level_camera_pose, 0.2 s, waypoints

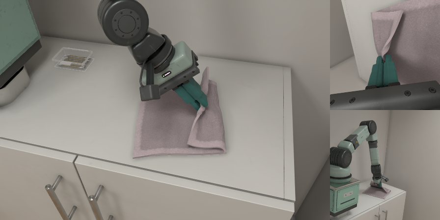R 55 406 443, 58 81 1, -81 58 0, 5. Camera 1260, -2 70 72, 100 3 0
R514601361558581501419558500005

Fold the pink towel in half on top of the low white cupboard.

R504600361568573500427568500004
